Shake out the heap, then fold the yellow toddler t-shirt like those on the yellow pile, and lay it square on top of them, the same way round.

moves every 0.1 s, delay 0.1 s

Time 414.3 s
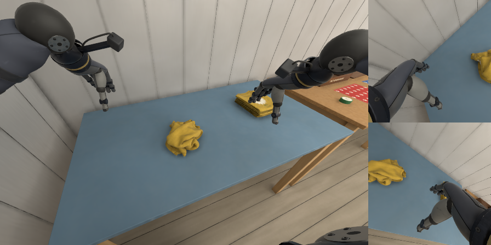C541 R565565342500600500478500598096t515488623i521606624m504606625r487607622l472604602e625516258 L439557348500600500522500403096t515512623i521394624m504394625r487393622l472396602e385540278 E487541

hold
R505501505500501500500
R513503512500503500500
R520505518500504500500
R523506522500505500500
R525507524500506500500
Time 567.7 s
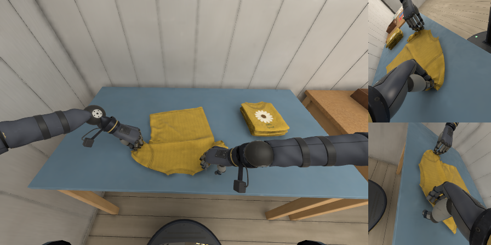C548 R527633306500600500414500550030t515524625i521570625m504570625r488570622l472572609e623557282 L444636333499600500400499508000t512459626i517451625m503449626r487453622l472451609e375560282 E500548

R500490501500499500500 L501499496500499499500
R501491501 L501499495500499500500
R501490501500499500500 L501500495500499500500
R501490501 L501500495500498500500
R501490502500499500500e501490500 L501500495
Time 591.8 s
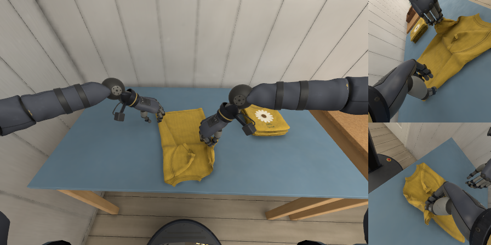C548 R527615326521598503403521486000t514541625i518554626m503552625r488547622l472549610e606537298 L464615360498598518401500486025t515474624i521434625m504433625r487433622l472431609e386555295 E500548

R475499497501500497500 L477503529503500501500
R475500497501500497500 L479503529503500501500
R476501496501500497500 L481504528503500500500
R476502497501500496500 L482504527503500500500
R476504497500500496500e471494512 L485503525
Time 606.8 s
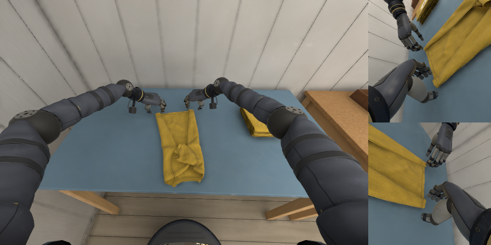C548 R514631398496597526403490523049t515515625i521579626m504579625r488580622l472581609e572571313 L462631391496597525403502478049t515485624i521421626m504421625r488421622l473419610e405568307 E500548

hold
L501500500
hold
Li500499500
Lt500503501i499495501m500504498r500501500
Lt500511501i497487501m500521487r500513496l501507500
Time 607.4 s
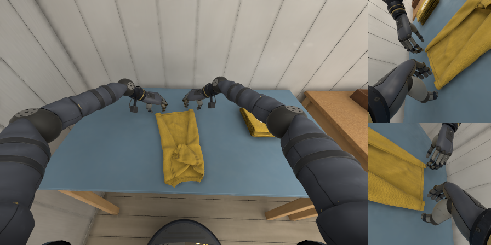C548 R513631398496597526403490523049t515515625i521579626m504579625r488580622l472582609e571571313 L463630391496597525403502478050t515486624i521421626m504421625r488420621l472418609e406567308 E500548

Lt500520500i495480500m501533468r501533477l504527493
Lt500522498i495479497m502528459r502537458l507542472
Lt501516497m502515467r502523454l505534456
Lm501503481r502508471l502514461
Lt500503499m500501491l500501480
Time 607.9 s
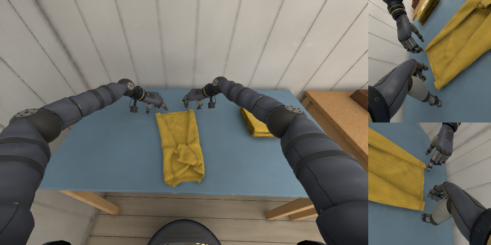C548 R513631398496597526403490523049t515515625i521579626m504579625r488580622l472582609e571571313 L463630391496597525403502478068t515509624i516397625m506456584r490459581l479460583e406567308 E500548

Lr500500498l500499492
Lr500499496
Rt500499500i500501500
Rt500494501i499507501m500491497r500495499l501499500 Lr500500498
Rt500485501i497517501m501477483r500480490l502486498 Lr500500499
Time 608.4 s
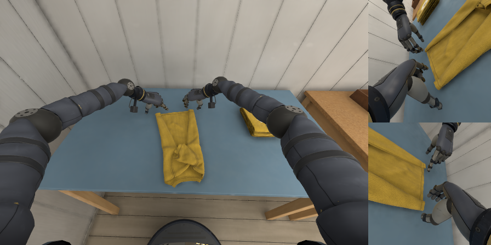C548 R513631398496597526403490523050t515515625i521579626m504579625r488580622l472582609e571571313 L463630391496597525403502478071t515512623i515397624m506457575r490459567l479461560e406567308 E500548

Rt500478499i495521499m501468464r501462468l505467486 L500500500
Rt500480498i495518497m502475460r502467452l506460465 Lr500500499
Rt500487497i497510497m501487471r502482460l504473455
Rm501496487r501496480l501491468
Rm500498493l501499486
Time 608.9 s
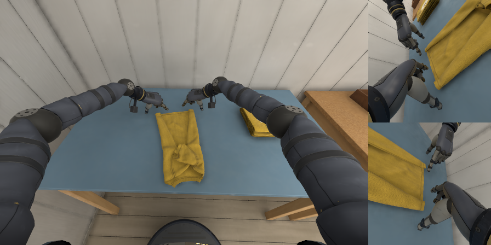C548 R513631398496597526403490523070t515489623i515604624m506544583r490540575l479539577e571571313 L463630391496597525403502478071t515512623i515396624m506457575r490460566l479461560e406567308 E500548

Rm500500495r500501495l501500495
Rl500500496
Rl500501497
hold
hold
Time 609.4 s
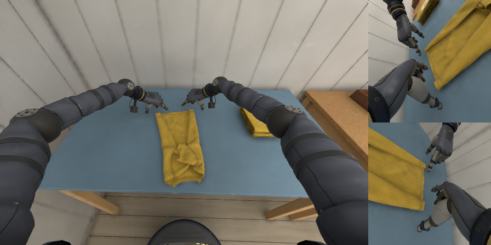C548 R513631398496597526403490523071t515488623i515605624m506543575r490540566l479539559e571571313 L463631391496597525403502478071t515512623i515396624m506457575r490460566l479461560e406567308 E500548

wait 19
R502500498500499499500 L496501499500501501500
R505501497500499498500 L493503499
R506502496500499497500 L491504499500502501500
R505504496500498496500 L491505499500503502500
R505505497500498496500 L491506499500503502500
R505507497500499496500 L492507499499502502500
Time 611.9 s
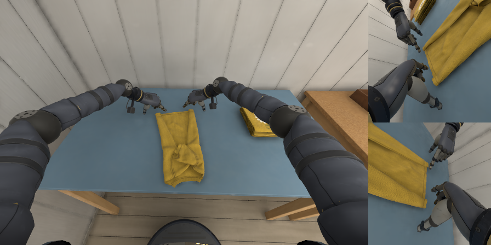C548 R515632397500597526402494520071t515488623i515605624m506543575r490540566l479539559e573570313 L460632391495597526402500481071t515512623i515396624m506457575r490460566l479461560e405568307 E500548

R504508498499499495500 L494508499499502502500
R502508498499498496500 L497509499500503502500
R500508499500499497500 L498509500
R500510499 L499509500
R500510500 L501508500
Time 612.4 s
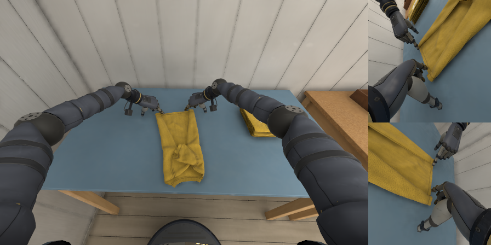C548 R517636396506597525402502518071t515488623i515605624m506543575r490540566l479539559e572571313 L457637390493597525401497485071t515512623i515396624m506457575r490460566l479461560e406570307 E500548

R500509500500499500500 L500507500
R500505500 L500504500
hold
hold
hold
hold
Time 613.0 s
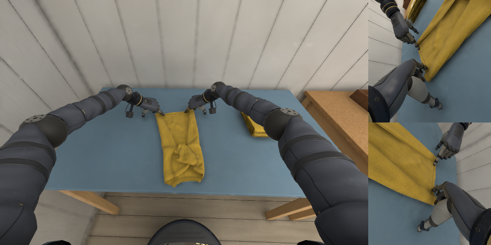C548 R517640396507597525402502517071t515488623i515605624m506543575r490540566l479539559e570573313 L457640390493596525401497485071t515512623i515396624m506457575r490460566l479461560e407572307 E500548

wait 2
Rt501502501i500499500 Lt500498501i500501500
Rt501515502i500491502 Lt500486501i500509501
Rt501517501i500488501 Lt500484502i500512501
Rt500514501i500490500 Li500509500
Rt499510500 Lt500490500
Ri500491499 Lt500491499i500508499
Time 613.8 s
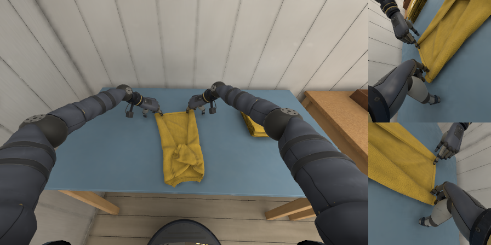C548 R517639396507597525402502517049t516504624i515592626m506543575r490540566l479539559e570573313 L457639390493596525401497485051t515498625i515408626m506457575r490460566l479461560e407572307 E500548

Rt500506500i500495500 Lt500501500i500501500l500500499
Ri500495500 Lt500495500i500509500m500500498r500500499
Rt500499500 Lt500497500i500504500m500500499r499500500
Rt500505500i500491500m500500498r500500499l500500499 Lt500497500r499500500
Rt500501500i500496500m500500499r500500499l500500501 Lt500502500m500500501r500500501
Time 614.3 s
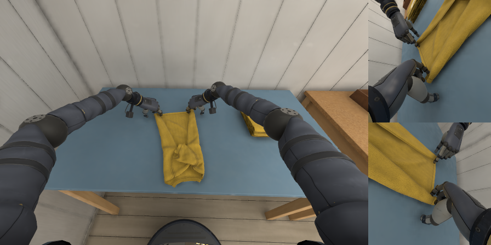C548 R517639396507597525402502517039t515511625i515586625m506543575r490540566l479539559e570573313 L457640390493597525401497485039t515490625i515415625m506457573r490460566l478461559e407572307 E500548

Rt500506500i500493500l500500499 Lt501493500i501510500m500500499r500500499
Rt501514498i501486498m500500497r500500497l500500498 Lt500499500i500504500m500500501r501500500
Rt500499500i499500500m500500501r500500501l501500500 Lt501493500i501508500m500500499r500500499
Rt500495500i500504500r500500501l500500501 Lt500502500i500499500m500500501r500500501
hold
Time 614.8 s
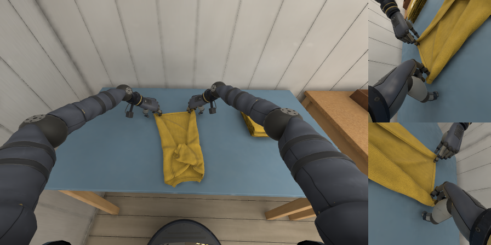C548 R517640396507597525402502517022t515521624i515574625m506543572r490540564l479539558e570573313 L457640390493596525401497485033t515486625i515420625m506457574r490460566l478461559e407572307 E500548

Ri500503500 Li500497500
Li500497500
hold
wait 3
Rt500506500i500495500 Lt500495500i500504500
Rt500513500i500488500 Lt500488500i500512500
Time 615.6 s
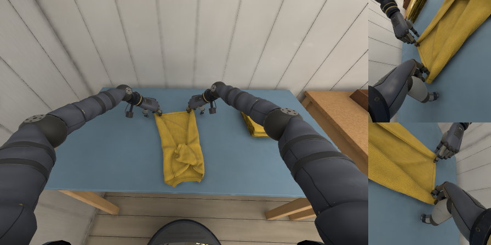C548 R517640396507597525402502517035t515512625i515581625m506543574r490540566l478539559e570573313 L457640390493596525401497485036t515488625i515418625m506457574r490460566l478461559e407572307 E500548

Ri500488500 Li500512500
Rt500501500i500498500 Lt500490500i501512500
Rt500506499i501493499m500500499r500500499l501500499 Lt500496499i501505499r500500499
Rt500503500i500495500m500501500r500500501l501500500 Lt500489497i501512497m500500498r500500497l501499498
Ri500495500 Lt500498499i500504499m500499500r500500499l501500500
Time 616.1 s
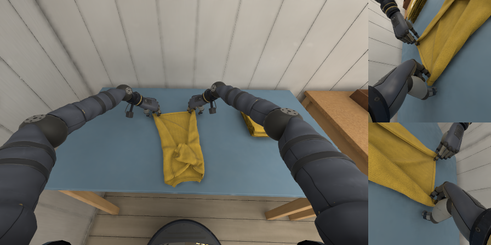C548 R517639396507597525402502517018t515524624i515570625m506543574r490540565l479539559e570573313 L457640390493596525401497485016t515474624i516430625m506457574r490460566l478461559e407572307 E500548

Rt500502500i500498500r500500501 Lt501492498i501509498m500500498r500500499l501500499
Rt501512497i502489497m500500498r500500498l500500498 Lt499504501i499498501m500500501r500500502l500500502
Rt500505499i500495499m500499500r500500499l499500500 Lt500497500i500503500r500500501l500500501
Rt501509498i501490498m500500497r500500497l500500498 Lt501490498i501509498m500500498r500499498l500499498
Rt499494502i498506502m500500501r500500501l500500501 Lt502482495i503516495m500500497r500500497
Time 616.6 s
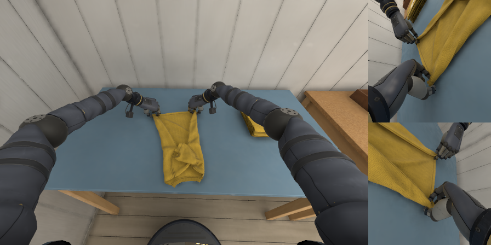C548 R517640396507597525402502517004t516533623i516561624m506543573r490540565l478539558e570573313 L457640390493597525401497485008t515469623i516436624m506457573r490460566l479461559e407572307 E500548

Lt501488497i502511497m500500497r500500497
Lt500497500i500502500m500500497r500500497l501499498
Rt500497500m500500501 Lt499501501i499500501m500500497l501499498
Ri500501500 Lt499502501i499499501m500500497r500500497l500500498
Lm500500497r500500497l500500498
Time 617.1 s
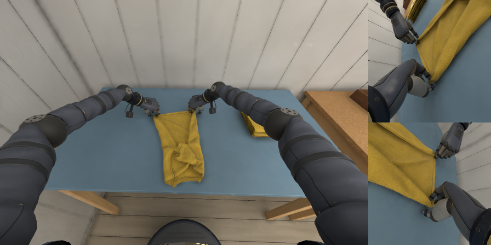C548 R517640396507597525402502517012t515527625i515566626m506544574r490540566l478539559e570573313 L457640390493597525401497485000t516462623i517443624m506457568r490459561l479459555e407572307 E500548

Li499499501m500499498r500499498
Lt499502501i499498501m500499500r500499500l501500500
Lt500499500i500501500m500500503r500500502l500501502
Lt500493498i501507498m500500502
Lt501487496i502513496m500500499r500499499l500500499
Lt501487495i502513495m500500497r500499498
Lm500500497r500500497l501499498
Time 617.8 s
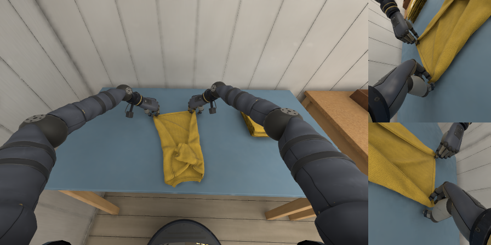C548 R517640396507597525402502517013t515527624i515566625m506544574r490540566l478539559e570573313 L457640390493597525401497485000t516461623i516444624m506456568r490459561l478460555e407572307 E500548

Lt501487495i502512495m500500497r499499497l500499498
Lm500499498
Lm500499498l500499498
Lr500499499
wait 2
R502499500
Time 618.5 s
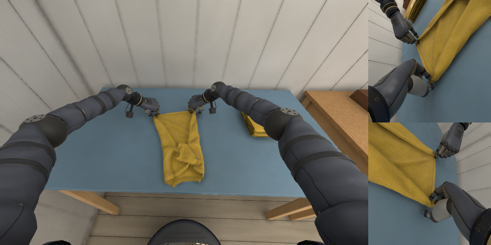C548 R517640396507597525402502517013t515527624i515566625m506544574r490540566l478539559e570573313 L457640390493597525401497485000t516461623i516444624m506455563r490457556l478458551e407572307 E500548

R503499500
R504498500
R505497499e506494501
R505497499e507494500
R505497500
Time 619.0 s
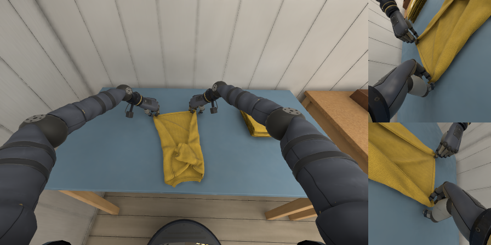C548 R519639395507597525402502517013t515527624i515566626m506544574r490540566l478539559e572571313 L457640390493597525401497485000t516461623i516444624m506455563r490457556l478458551e407572307 E500548

R504498499
R503498500
R502499500
R501499500
hold
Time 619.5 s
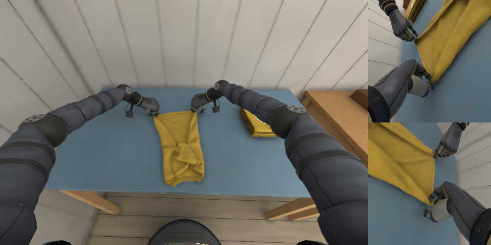C548 R520637395507597525402502517013t515527624i515566626m506544574r490540566l478539559e573570313 L457639390493597525401497485000t516461623i516444624m506455563r490457556l478458551e407572307 E500548

hold
R499501500t500504500i500495500
R498502500t500505500
R497503500i500494500
R497503500t500504500i501494500
Rt500504500i501494500
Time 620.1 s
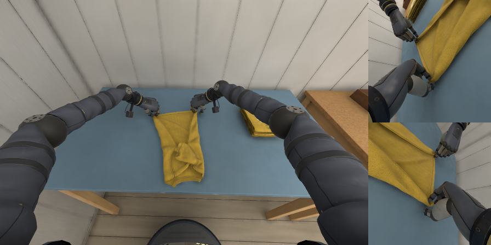C548 R520638395507597525402502517006t515531624i515562626m506544574r490540566l478539559e573571313 L457639390493597525401497485000t516461623i516444624m506455563r490457556l478458551e407572307 E500548

Rt500504500i501494500
Rt500504500i501494500
Rt500504500i501494499
Rt500504500i501493499
Rt500505500i501494498
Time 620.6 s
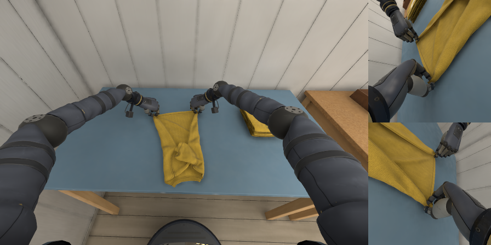C548 R519638395507597525402502517000t515537624i517553626m506544574r490540566l478539559e572571313 L457639390493597525401497485000t516461623i516444624m506455563r490457556l478458551e407572307 E500548

Rt500506500
Rt500507500
Rt500507498
Rt501513495i502488496m500500498r500500498l500500498
Rt502519492i503481493m500500497r500500497l501500497
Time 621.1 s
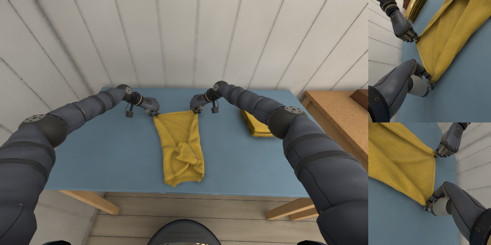C548 R519638395507597525402502517000t515538626i517553626m506544574r490540566l478539559e572571313 L457639390493597525401497485000t516461623i516444624m506455563r490457556l478458551e407572307 E500548

Rt502521492i503480492m500500497
Rm500500497r500500497l501501497
Rm500500497r500500497
Rm500500497l500500498
Rm500500497r500500497l500500498
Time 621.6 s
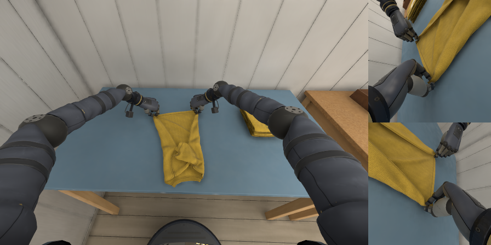C548 R519638395507597525402502517000t515537625i517551625m506544570r490540562l479540555e572571313 L457639390493597525401497485000t516461623i516444624m506455563r490457556l478458551e407572307 E500548

Rm500500497l500500498
Rm500500497r500501497l500501498
Rm500500497l500501498
Rm500500497
Rm500501498r499501499l500501499 L500499500
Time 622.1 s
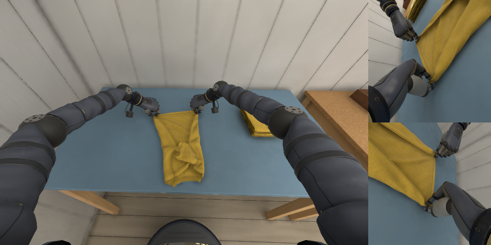C548 R519638395507597525402502517000t515537625i517551625m506544565r490541558l478541552e572571313 L457639390493597525401497485000t516461623i516444624m506455563r490457556l478458551e407572307 E500548

L501495500500500501500
Rm500501499 L503492500
Rr500501499 L504492500499500501500
L505492500499500502500
Rr500501499 L506492501500500503500
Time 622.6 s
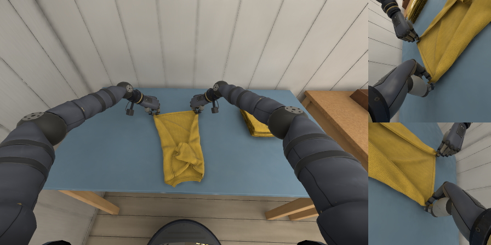C548 R519638395507597525402502517000t515537625i517551625m506545563r490542557l478542551e572571313 L458636390492597525401495485000t516461623i516444624m506455563r490457556l478458551e407570308 E500548

Rr500501499 L508492501500500503500
L510492501499500503500
L512493501499500504500e511489508
R500500500 L512495502500500504500
L513496502500500504500
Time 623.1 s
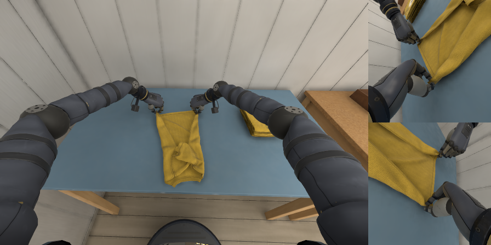C548 R520639395507597525402502517000t515537625i517551625m506545563r490543556l478542551e572571313 L463633391485596524402489485000t516461623i516444624m506455563r490457556l478458551e411566310 E500548

L512499501499500504500
L512500502499500504500
L512501502499500505500
L513501501500500505500
L512502501500500505500
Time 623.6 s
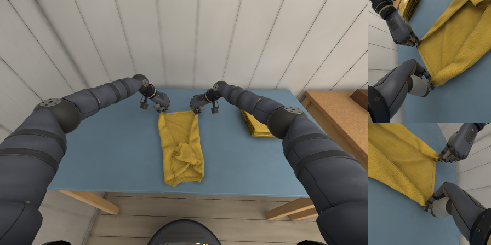C548 R519639395507597525402502517000t515537625i517551625m506545563r490543556l478542551e572571313 L469632392478595523403481485000t516461623i516444624m506455563r490457556l478458551e418563314 E500548

L510502501499500504500
L510502501499500504500
L509503501500500504500
L509504501500500504500
L508505501500500504500
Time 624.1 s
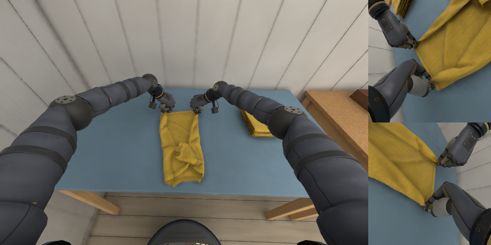C548 R519639395507597525402502517000t515537625i517551625m506545563r490543556l478542551e572571313 L474634392470593522405473485000t516461623i516445624m506455563r490457556l478458551e426563316 E500548

L506506501499500503500
L506505501499500503500
L506504501500500503500
L504504500500500502500
hold
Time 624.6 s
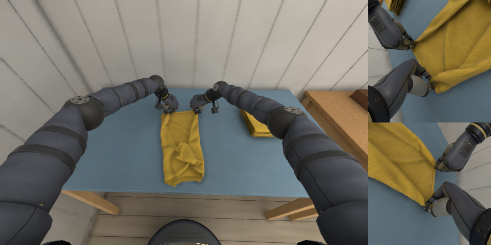C548 R519639395507597525402502517000t515537625i517551625m506545563r490543556l478542551e572571313 L478637393465591521407467486000t516461623i516445624m506455563r490457556l478458551e433564317 E500548

hold
hold
L499497501
L498495502
L497494502
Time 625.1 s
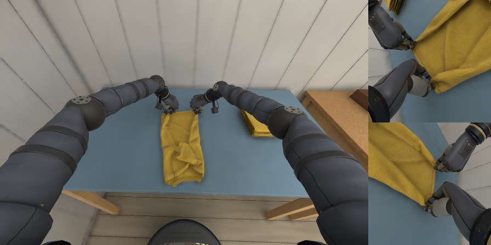C548 R519639395507597525402502517000t515537625i517551625m506545563r490543556l478542551e572571313 L477636393464591521407467486000t516461623i516445624m506455563r490457556l478458551e434564317 E500548

L497494502
L498495503
L499497503500500501500
L501500503500500502500
L502501503500500502500
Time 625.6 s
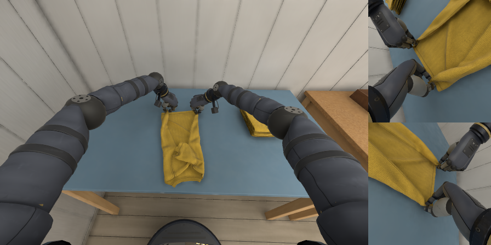C548 R519639395507597525402502517000t515537625i517551625m506545563r490543556l478542551e572571313 L476634395464591521407466486000t516461623i516445624m506455563r490457556l478458551e434563317 E500548

L503503502499500503500
L503504502
L502504500500500502500
L501504499500500502500
L501505499500500502500
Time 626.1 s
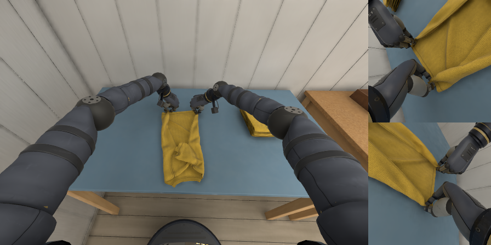C548 R519639395507597525402502517000t515537625i517551625m506545563r490543556l478542551e572571313 L477636395460589520409462486000t516461623i516445624m506455563r490457556l478458551e440564317 E500548

L501505498500500502500
L500503498
hold
hold
L500500500
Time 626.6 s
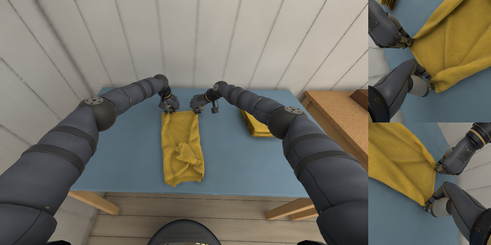C548 R519639395507597525402502517000t515537625i517551625m506545563r490543556l478542551e572571313 L477637395458588520409460486000t516461623i516445624m506455563r490457556l478458551e441565317 E500548

Lt501487496
Lt500493498i501506498m500500502r500501502l500501501
Lt500505500i500495500m500503505r500504504l500501503
Lt499513501i499487501m500501509r500502508l501503506
Lt499515501i498486501m500501508r500501507l501502507
hold
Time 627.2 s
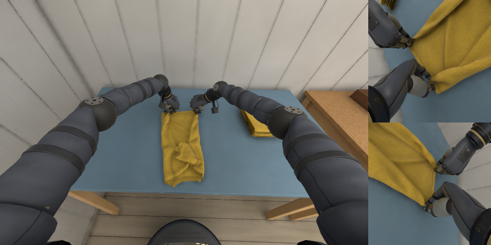C548 R519639395507597525402502517000t515537625i517551625m506545563r490543556l478542551e572571313 L477638395458589520409460486002t516465623i516440624m506457568r490460560l478460554e441565317 E500548

Lt500505501i500497501m500500502r500500502
Lt500501500m500500502r500500501l500500501
Lr500500501
hold
Li499500500
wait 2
L502500501
L504500501500500499500
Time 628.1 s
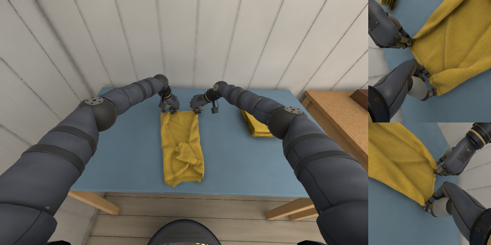C548 R519639395507597525402502517000t515537625i517551625m506545563r490543556l478542551e572571313 L477637395458589520409460486017t515476624i515431626m507457574r490460566l479461559e441565317 E500548

L505500501i500499499
L504500501500500499500
L504499501500501499500
L504499502500501499500i500499500
L504499502500500498500i500500501
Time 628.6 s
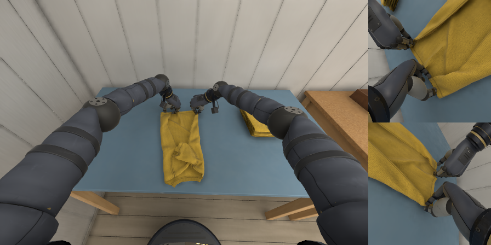C548 R519639395507597525402502517000t515537625i517551625m506545563r490543556l478542551e572571313 L480637396460589520409462486017t515476624i515431625m507457575r490460566l479461559e444566317 E500548

L502498502501500498500
L501496502501500497500
L501493502501500495500
L501491502501500494500
L500489501501500494500
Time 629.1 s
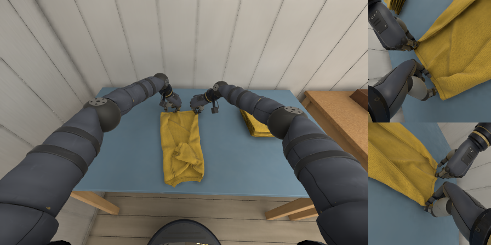C548 R519639395507597525402502517000t515537625i517551625m506545563r490543556l478542551e572571313 L481636397465591521407467486017t515476624i515430626m507457575r490460566l479461559e443566317 E500548

L500488501501500494500e486493500
L499487501501500494500e486492500
L497488499501500494500
L494488496500500494500
L489487494500500495500
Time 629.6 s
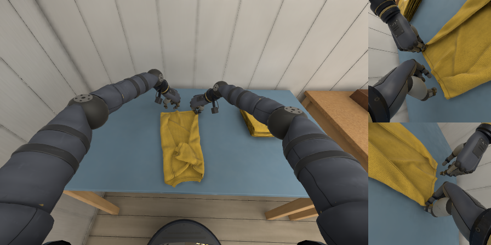C548 R519639395507597525402502517000t515537625i517551625m506545563r490543556l478542551e572571313 L481630397475594523404478486017t515476624i515430626m507457575r490460566l479461559e435563317 E500548

L486487491501500495500
L484488489501500495500
L483490488500500495500
L482491488499499495500
L482492488499499495500
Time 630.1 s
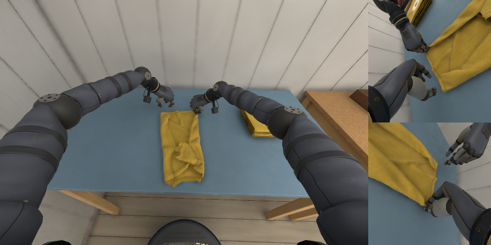C548 R519639395507597525402502517000t515537625i517551625m506545563r490543556l478542551e572571313 L474623392484596524402487486017t515476624i515430626m507457575r490460566l479461559e418560314 E500548

L482494487497498496500e476497490
L481495486496497496500e478495491
L480495485496497496500
L479495484495497496500
L479496483495497497500
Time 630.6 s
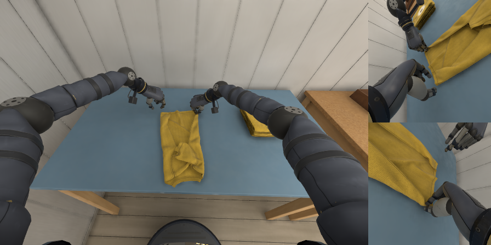C548 R519639395507597525402502517000t515537625i517551625m506545563r490543556l478542551e572571313 L464620385491598519402494482017t515476624i515430626m507457575r490460566l479461559e404558308 E500548

L479497483496497497500
L479498483496497497500
L480498484496498497500
L481498485497498497500
L483499487497498498500
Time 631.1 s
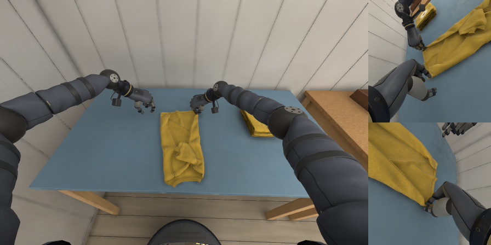C548 R519639395507597525402502517000t515537625i517551625m506545563r490543556l478542551e572571313 L453618376496599511403499477017t515476624i515430626m507457575r490460566l479461559e392559300 E500548

L490500492
L497500497
hold
hold
R499496500500501499500
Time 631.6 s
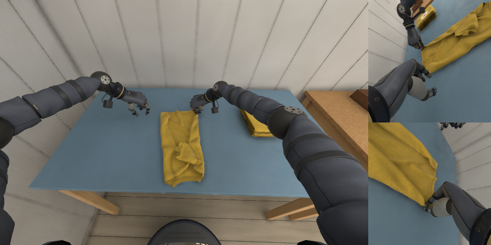C548 R519639395507597525402502517000t515537625i517551625m506545563r490543556l478542551e572571313 L448618372497600508403500475017t515476624i515430626m507457575r490460566l479461559e388559297 E500548

R498493500501501497500
R497491500501500497500
R496490500500500497500
R494490499
R493491499500500498500
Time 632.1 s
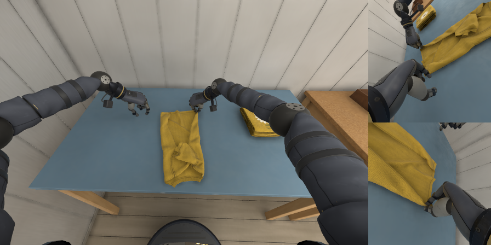C548 R518635396511596525402506518000t515537625i517551625m506545563r490543556l478542551e572568314 L448618372497600508403500475017t515476624i515430626m507457575r490460566l479461559e388559297 E500548

R492492500
R490493500501500499500
R490494500501500499500
R492495499500500499500
R495497499500500499500
